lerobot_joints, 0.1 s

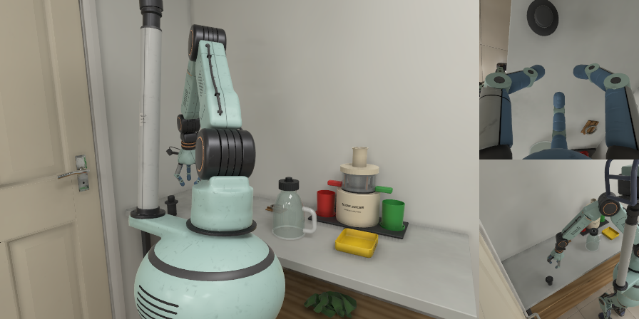R joints -55 30 106 -12 27 77, 302 450 157, 15 20 -97, 97 -23 10, 45, tips 0 -31 147, 26 15 147, -26 15 147. Torso joints 298. Base. Camera -549 -428 449, 80 58 -17, 58 -81 -2
{"j1.pos": -55.4, "j2.pos": 29.5, "j3.pos": 106.3, "j4.pos": -11.9, "j5.pos": 26.7, "j6.pos": 77.4, "grip.pos": 31, "thumb_x.pos": 0.0, "thumb_y.pos": -30.6, "thumb_z.pos": 146.6, "index_x.pos": 26.3, "index_y.pos": 15.3, "index_z.pos": 146.8, "middle_x.pos": -26.0, "middle_y.pos": 15.1, "middle_z.pos": 146.6, "t1.pos": 297.9, "forward.pos": 0.0, "left.pos": 0.0, "turn_left.pos": 0.0}

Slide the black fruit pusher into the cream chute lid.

{"j1.pos": -59.4, "j2.pos": 33.5, "j3.pos": 102.5, "j4.pos": -12.2, "j5.pos": 25.5, "j6.pos": 78.2, "grip.pos": 32, "thumb_x.pos": 0.0, "thumb_y.pos": -30.8, "thumb_z.pos": 146.9, "index_x.pos": 26.2, "index_y.pos": 15.0, "index_z.pos": 147.1, "middle_x.pos": -26.3, "middle_y.pos": 15.3, "middle_z.pos": 146.7, "t1.pos": 297.9, "forward.pos": 0.0, "left.pos": 0.2, "turn_left.pos": 0.0}
